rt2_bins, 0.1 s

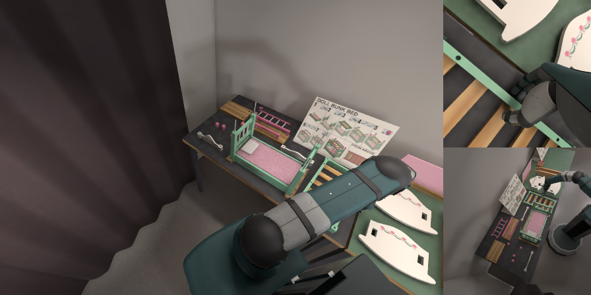R 62 -600 30, 56 21 -80, -75 -28 -60, 36, tips 15 21 124, 21 72 125, 4 72 125. Base. Camera 9 138 895, 57 -29 -77, -45 -89 0

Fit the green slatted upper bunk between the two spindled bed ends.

0 128 128 128 128 128 128 167 128 129 128 128 126 128 128 126 128 128 128 128
